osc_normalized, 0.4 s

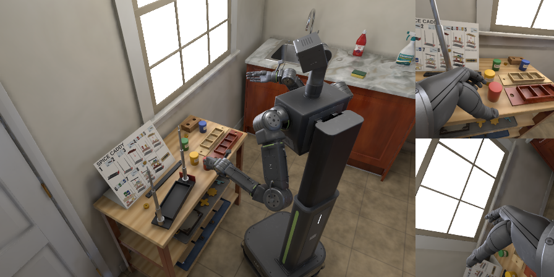R 487 -10 492, 34 93 9, 87 -28 -41, 81, tips 13 -10 103, 18 89 104, 3 90 105, -11 90 102, -24 88 86. L 309 331 153, 45 -54 -71, -77 -64 0, 59, tips 12 -5 105, 18 -77 106, 3 -77 105, -10 -77 102, -22 -75 92. Base. Camera -624 853 1217, 68 -35 -64, -49 -87 -4

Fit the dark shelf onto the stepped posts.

[0.089, 0.029, -0.173, -0.193, -0.078, 0.169, -1.00, 0.000, 0.000, 0.000, 0.000, 0.000, 0.000, 0.000, 0.000, 0.000, 0.000, 0.000, 0.000, 0.000, 0.000, 0.000, 0.000, 0.000, 0.000, 0.000, 0.000, 0.000, -0.46, 0.000, 0.000, 0.000, 0.000, 0.000, 0.000, 0.000, 0.000, 0.000, 0.000, 0.000, 0.000, 0.000, 0.000, 0.000, 0.000, 0.000, 0.000]
